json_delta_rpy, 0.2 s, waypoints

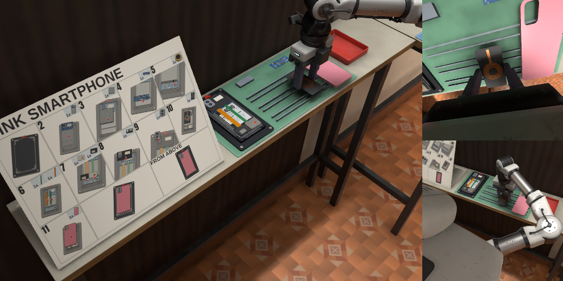R 689 50 39, 0 0 -100, 9 -100 0, 49. Base. Camera 95 782 783, 55 -40 -74, -58 -81 1

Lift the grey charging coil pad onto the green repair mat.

{"arm": {"position": {"x": -1.7, "y": -19.6, "z": -7.0}, "rotation": {"roll": -0.2, "pitch": 0.2, "yaw": 0.0}, "grip": 0.40}}
